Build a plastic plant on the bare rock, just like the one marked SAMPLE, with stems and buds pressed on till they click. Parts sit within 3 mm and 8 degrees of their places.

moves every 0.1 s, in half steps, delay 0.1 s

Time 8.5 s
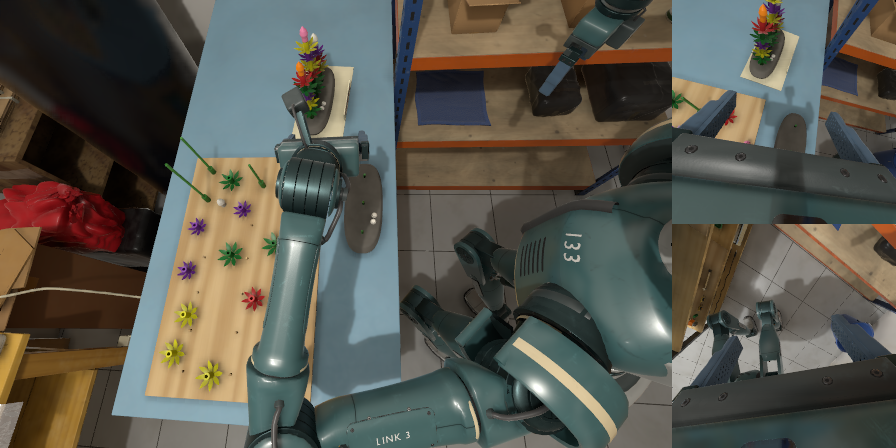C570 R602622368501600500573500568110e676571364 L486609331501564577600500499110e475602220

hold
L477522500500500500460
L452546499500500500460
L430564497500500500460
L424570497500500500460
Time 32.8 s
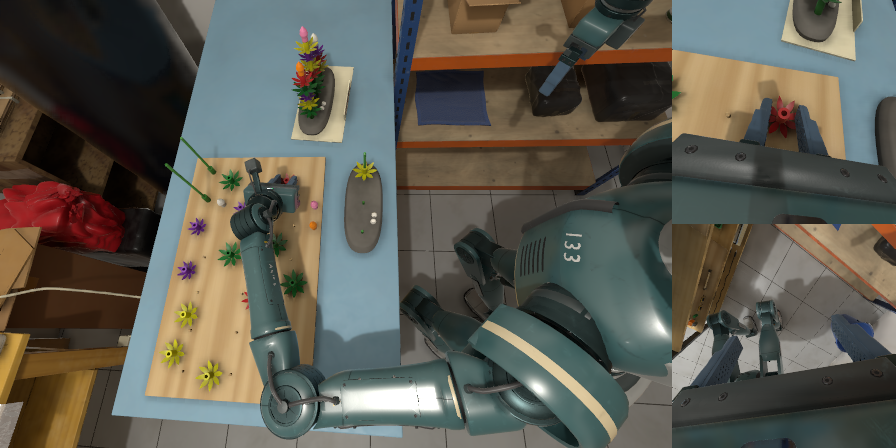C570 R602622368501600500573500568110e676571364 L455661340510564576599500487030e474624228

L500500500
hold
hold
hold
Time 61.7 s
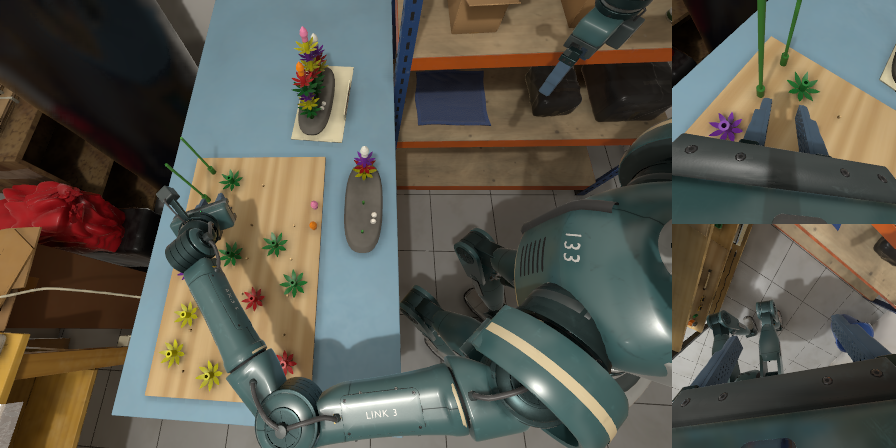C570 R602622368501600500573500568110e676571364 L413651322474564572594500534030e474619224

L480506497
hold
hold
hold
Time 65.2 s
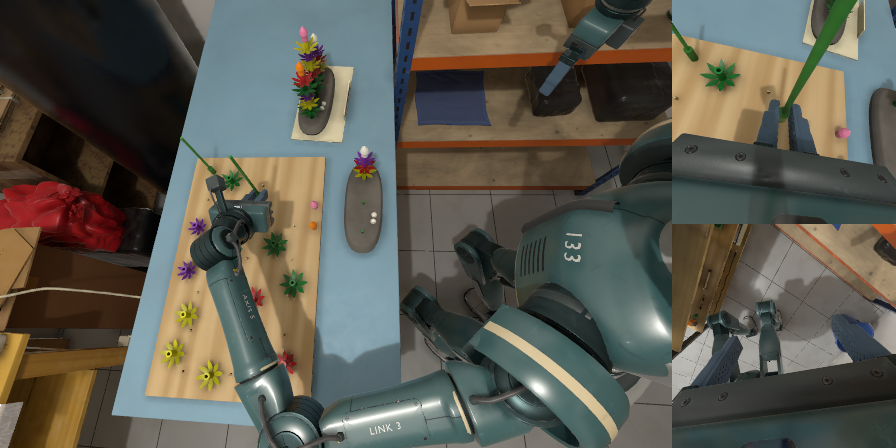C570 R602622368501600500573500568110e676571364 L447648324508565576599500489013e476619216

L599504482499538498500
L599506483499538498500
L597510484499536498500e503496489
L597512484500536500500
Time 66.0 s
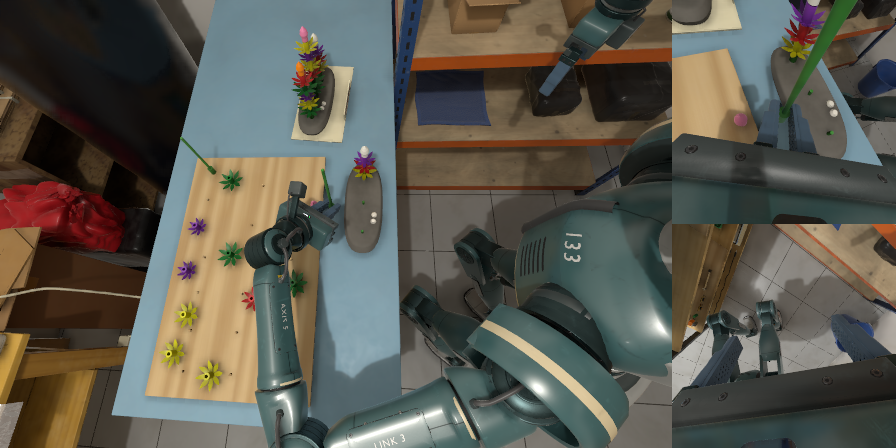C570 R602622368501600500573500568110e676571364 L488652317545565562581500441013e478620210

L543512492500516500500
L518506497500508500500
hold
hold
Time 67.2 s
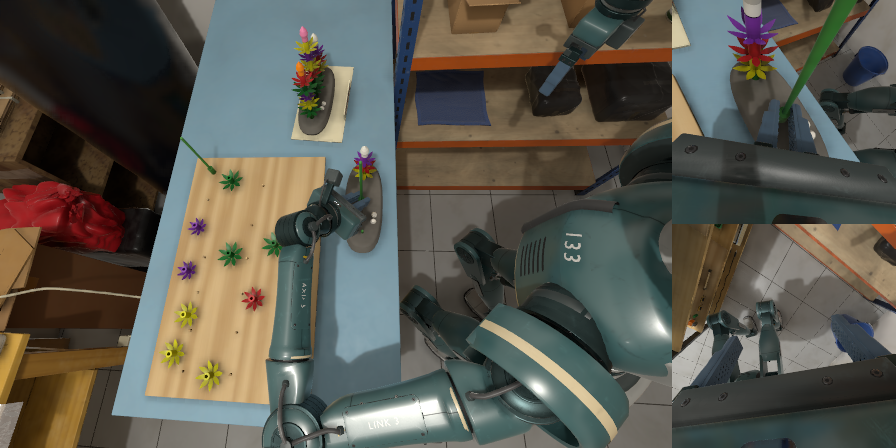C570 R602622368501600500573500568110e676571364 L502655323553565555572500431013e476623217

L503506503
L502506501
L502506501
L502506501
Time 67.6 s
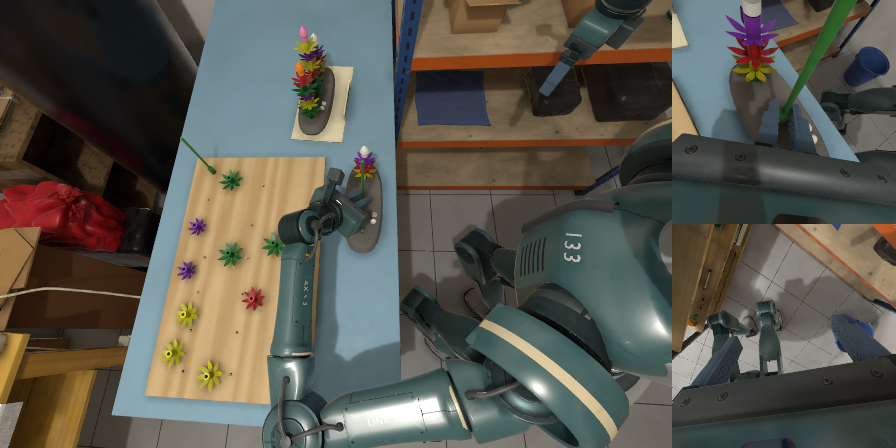C570 R602622368501600500573500568110e676571364 L503656324553565555572500431013e476624218

L501506502
L500508500
L499510498
L499508498
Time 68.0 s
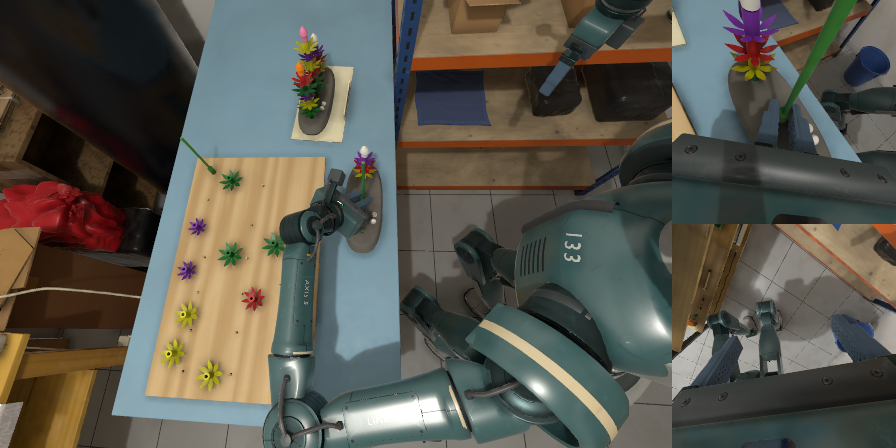C570 R602622368501600500573500568110e676571364 L503657324553565555572500431013e476624218

L500504500
hold
hold
L500506500
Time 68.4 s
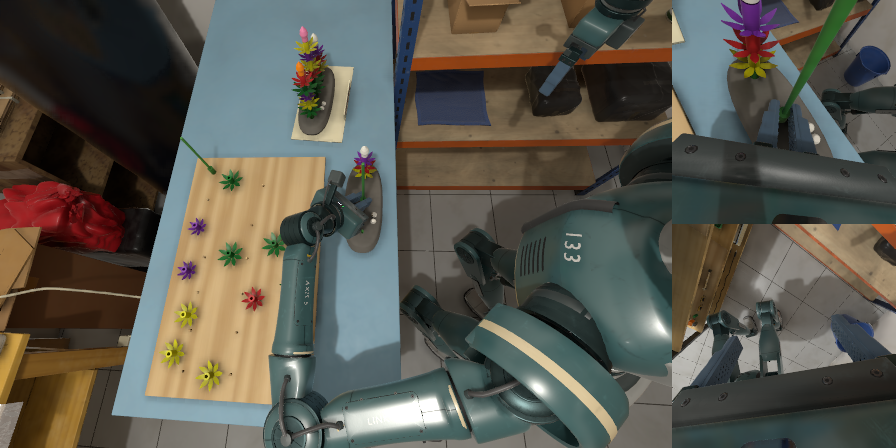C570 R602622368501600500573500568110e676571364 L503658324553565555572500431013e476625218

L500512500
L500516500
L499520498
L499526498
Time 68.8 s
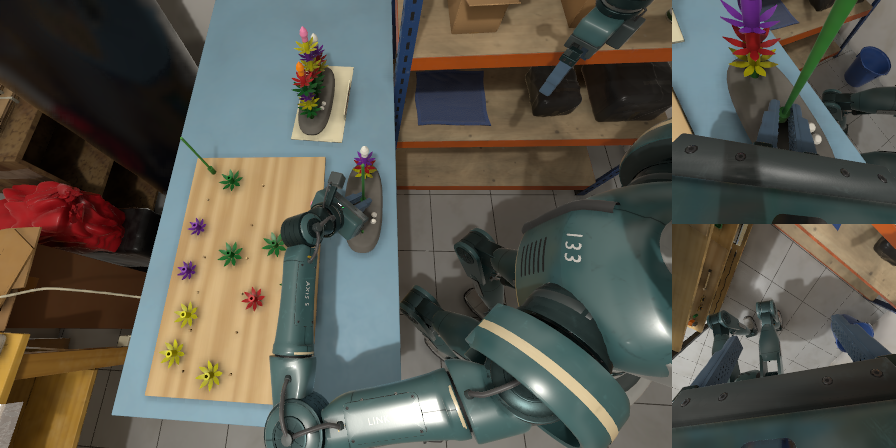C570 R602622368500600500573500568110e676571364 L503659324553564556572501431013e476625218

L500528500
L500528500
hold
L500520500
L500514500
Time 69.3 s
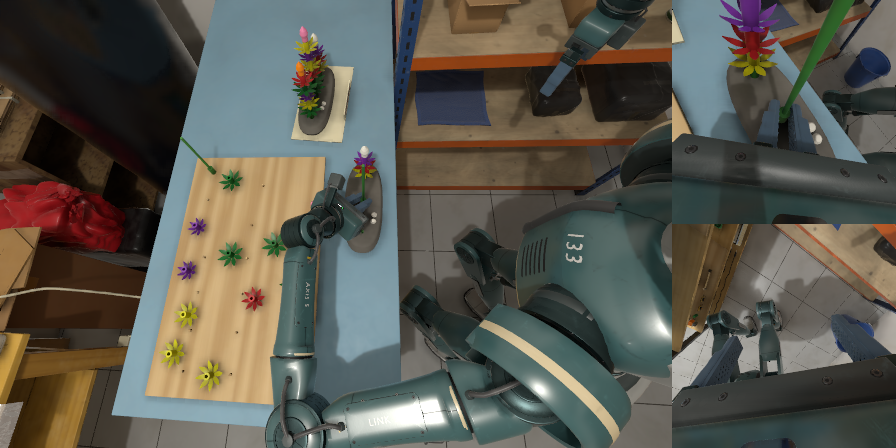C570 R602622368500600500573500568110e676571364 L503659324553563556572501431013e476625218

L500510500
L500506500
hold
hold
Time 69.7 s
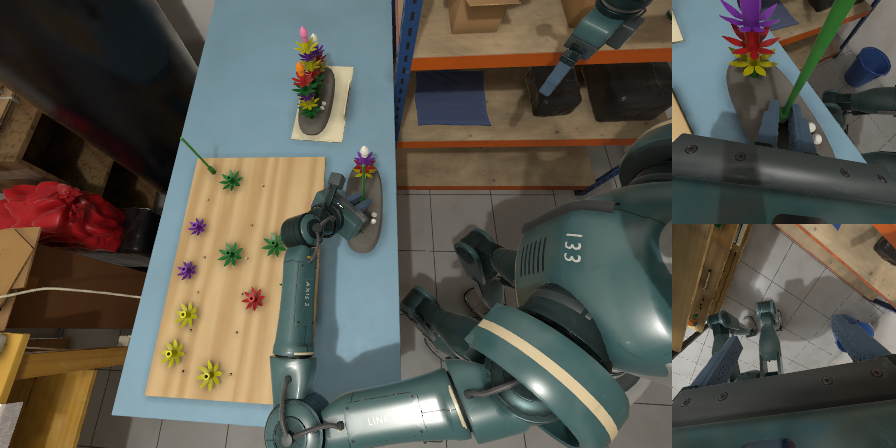C570 R602622368501600500573500568110e676571364 L503659324553564556572501431013e476625218

L498502501498500501509
L498498501
L498494501498500501509
L500490500500500500509
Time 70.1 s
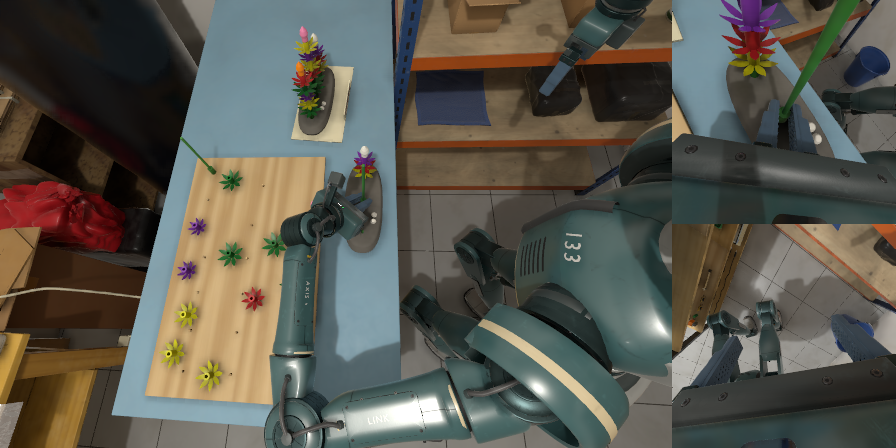C570 R602622368501600500573500568110e676571364 L503659324553564555572500431013e476625218

hold
L500492500502500499509
hold
hold
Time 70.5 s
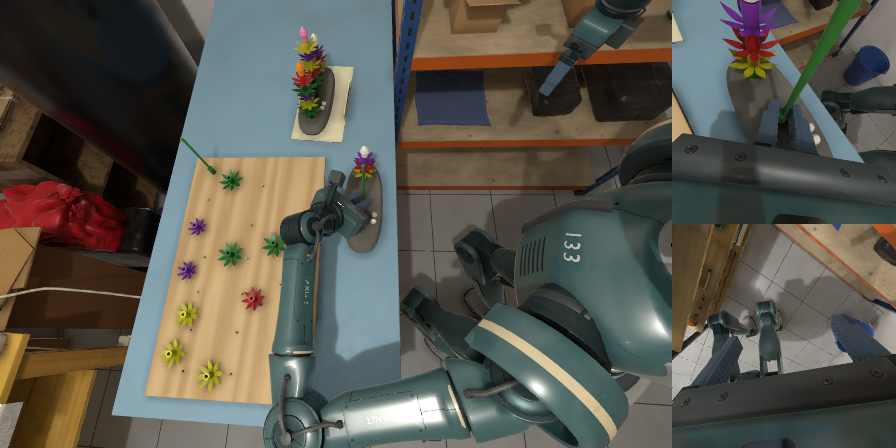C570 R602622368501600500573500568110e676571364 L503658324553564555572500431014e476625218

L498498501500500500516
hold
hold
hold
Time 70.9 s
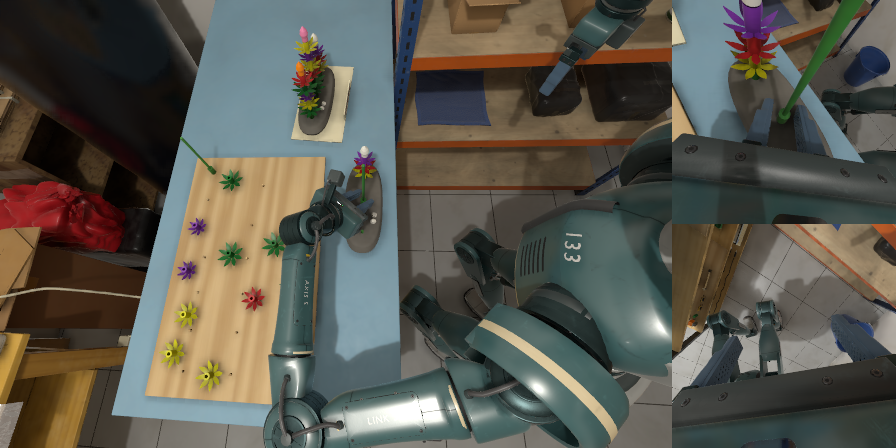C570 R602622368501600500573500568110e676571364 L503658324553564555572500431030e476625218

L499500496
L490488486
L476474476
L462460461
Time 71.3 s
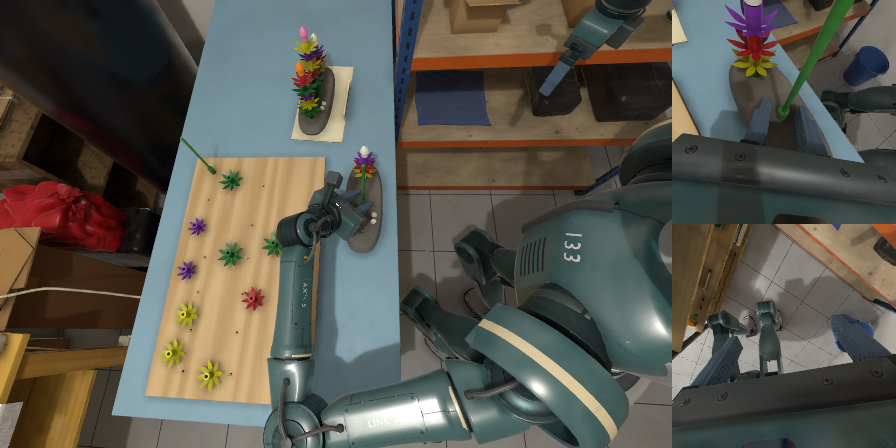C570 R602622368501600500573500568110e676571364 L501656322553564555572500431030e476624217

L451458452500498500500
L435468450500494500500e512476455
L421482452500488500500
L412496455500482500500
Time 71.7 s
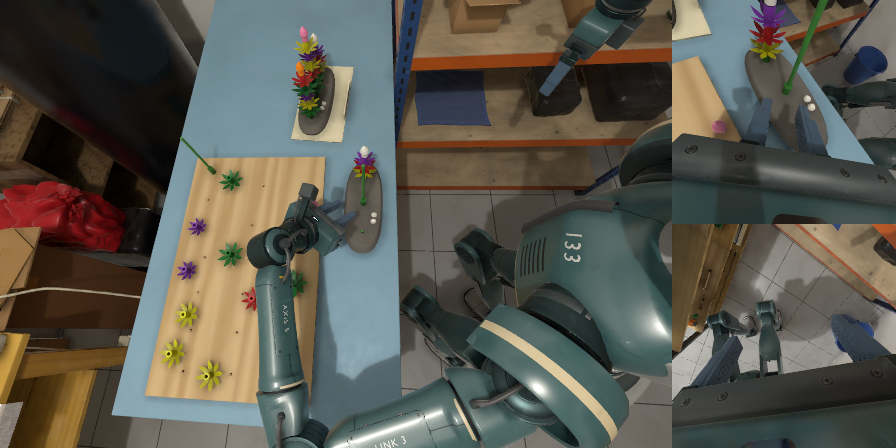C570 R602622368501600500573500568110e676571364 L490649312551564557574500433030e478620209

L410506455500480500500
L409512460500480500500
L407512460500480500500
L409510460500478500500
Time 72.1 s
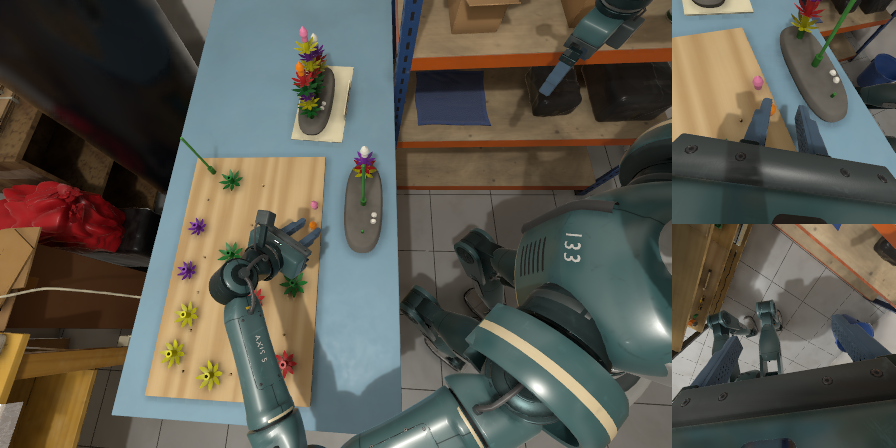C570 R602622368501600500573500568110e676571364 L471650303543564564583500444030e481618202

L409510460498478501500
L417510464498480501500
L431508470500484500500
L456504479500490500500
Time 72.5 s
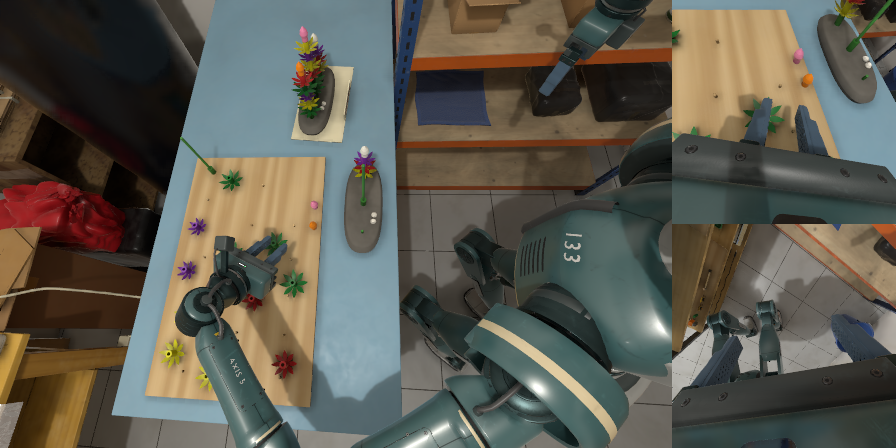C570 R602622368501600500573500568110e676571364 L453652295533564569590500457030e482618199

L481502491
hold
hold
L500500500
hold
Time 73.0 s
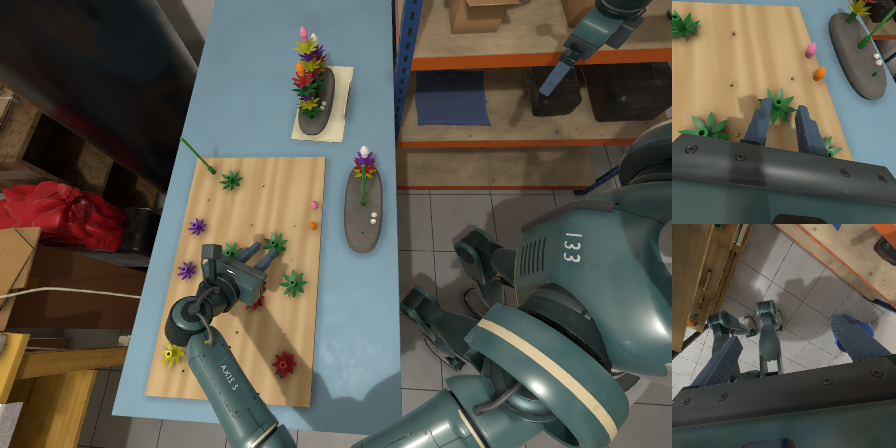C570 R602622368501600500573500568110e676571364 L449652293531564570591500459030e482618199

L501502502
L502514514
L503528524500498500500
L506532527
L507528523
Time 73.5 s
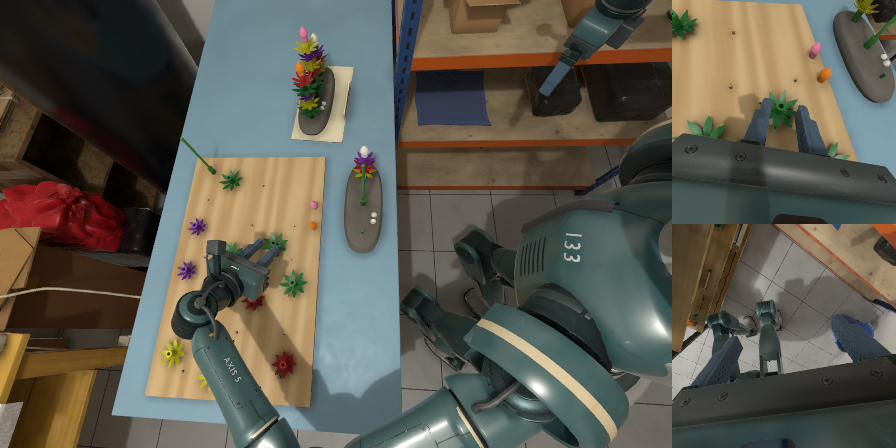C570 R602622368501600500573500568110e676571364 L449656297531564570592500460030e481619201

L505526517
L504522513
L502514508
hold
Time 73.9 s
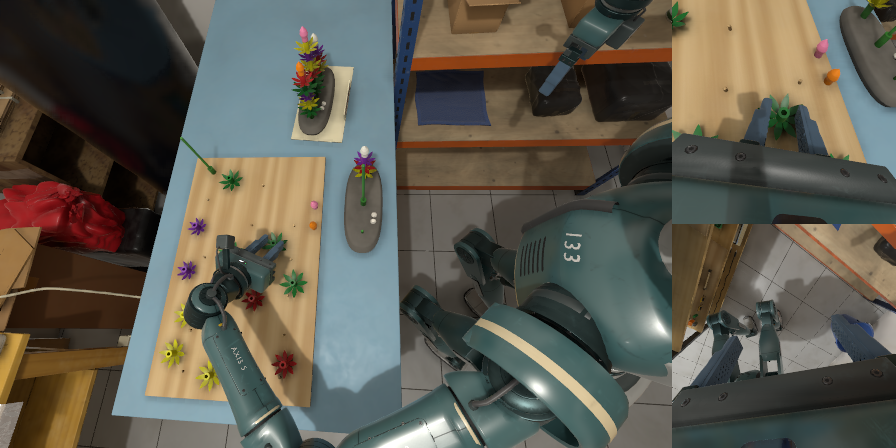C570 R602622368501600500573500568110e676571364 L450661300531564570592500460030e480621203

hold
L502500499500500500470
hold
hold
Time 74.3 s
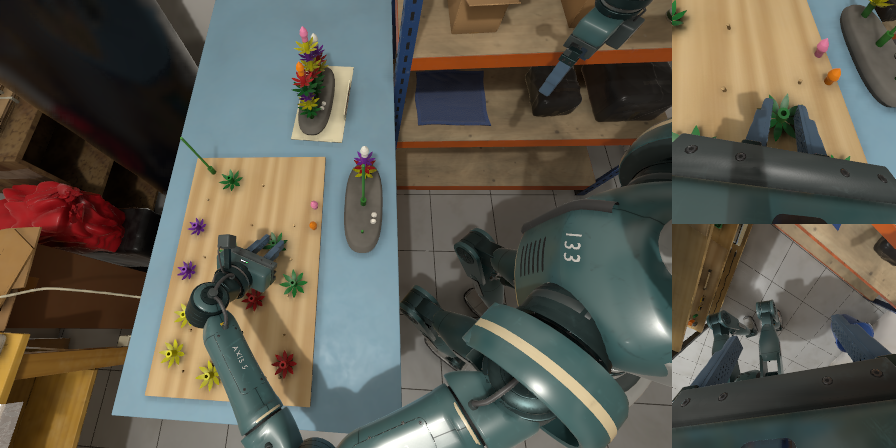C570 R602622368501600500573500568110e676571364 L450661300531564570592500460023e480621203

hold
hold
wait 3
L498476501
L502450501e498480499
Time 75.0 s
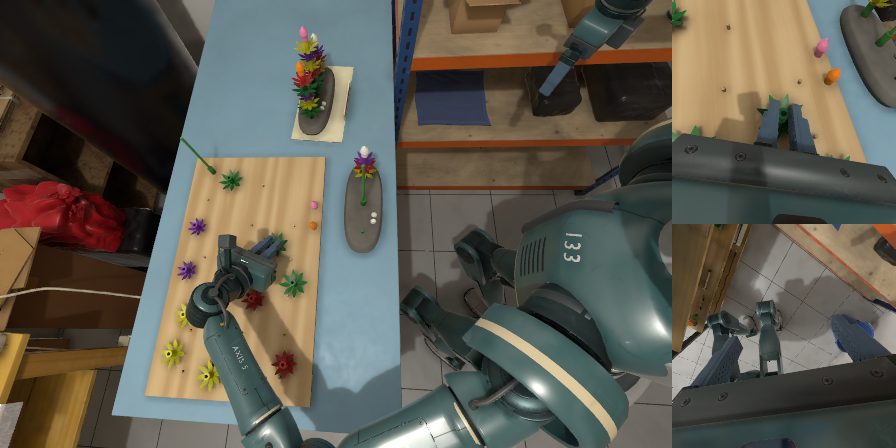C570 R602622368501600500573500568110e676571364 L450661300531564570592500460013e480621203

L516428506500504500500
L534420511500508500500
L556422519500514500500
L569426523500518500500
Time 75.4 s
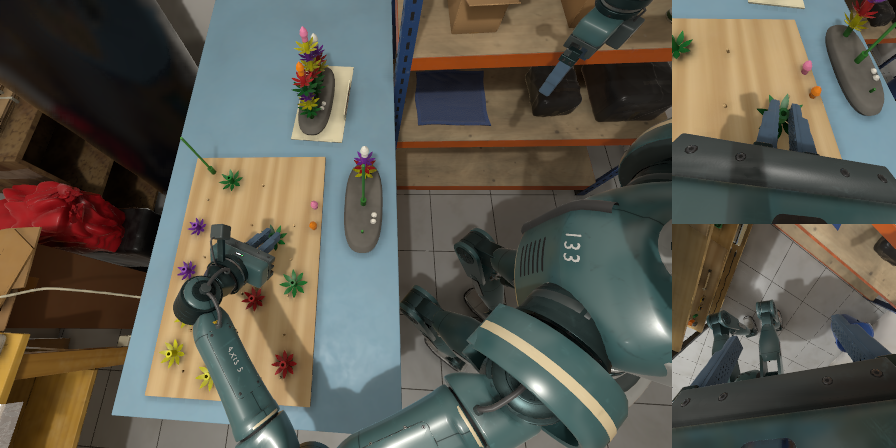C570 R602622368501600500573500568110e676571364 L454648301532564569591500458013e480618203

L579430527500520500500
L578430525500518500500
L578432525500518500500
L579430527501520498500
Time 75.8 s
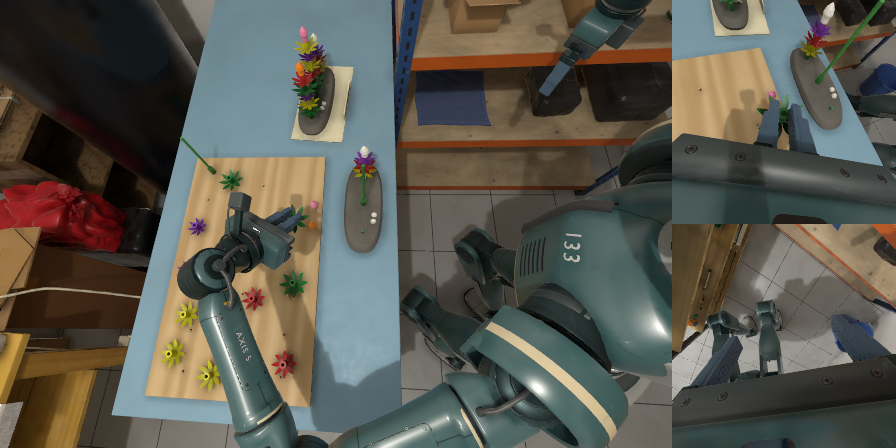C570 R602622368501600500573500568110e676571364 L469633306540565565585500447013e479615205

L579430527501520498500
L576432526500518500500
L569440522500516500500
L558448519500514500500
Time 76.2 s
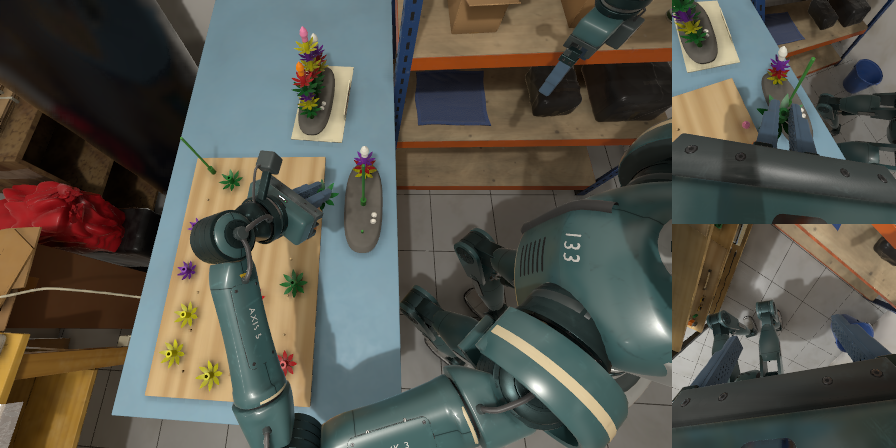C570 R602622368501600500573500568110e676571364 L485619312549564559577500436013e476613213

L534468511500510500500
L514488504
L502498501
hold
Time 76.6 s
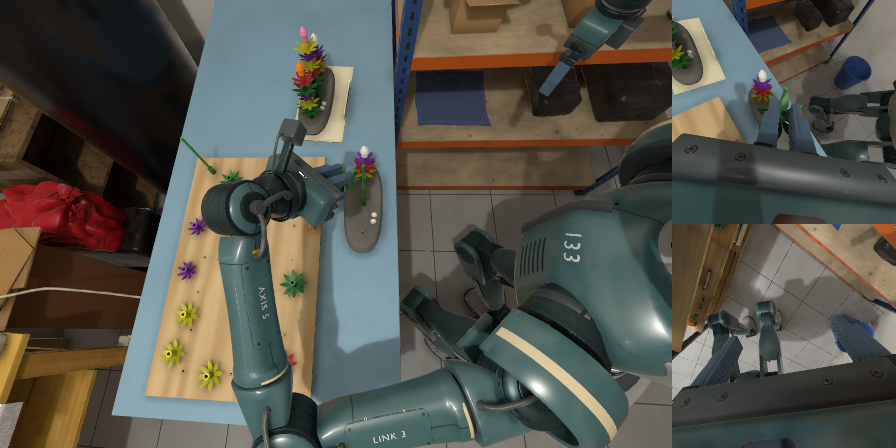C570 R602622368501600500573500568110e676571364 L494611314553565555572500430013e475611219

hold
L512500511
L523500522e498492513
L530502531
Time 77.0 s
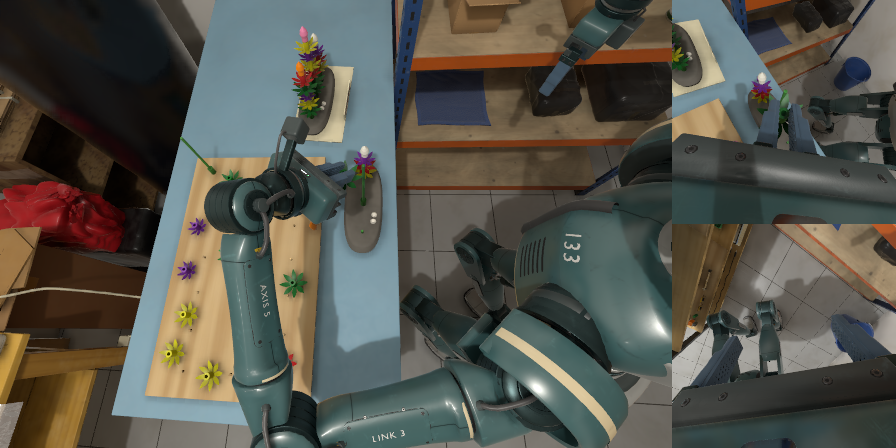C570 R602622368501600500573500568110e676571364 L495611316553565555572500430013e475611219

L529502529
L526502526
L520502519
L514504513
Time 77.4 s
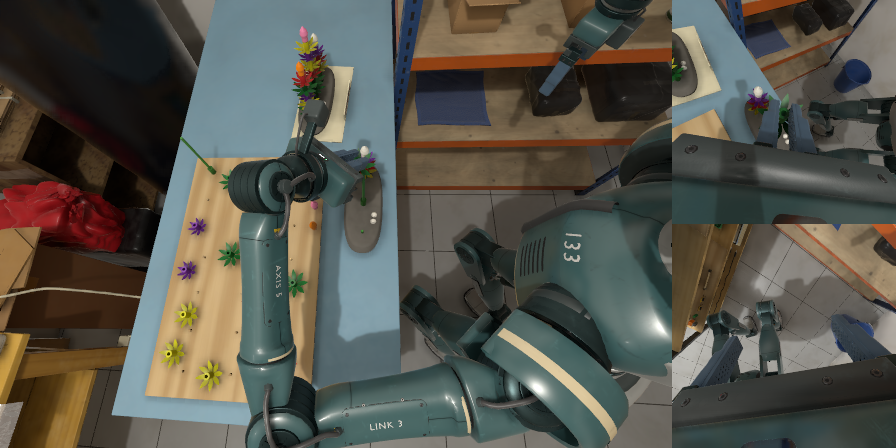C570 R602622368501600500573500568110e676571364 L501612322553565555572500430013e474609224

L509508508
L506512505
L506514505
L502514501
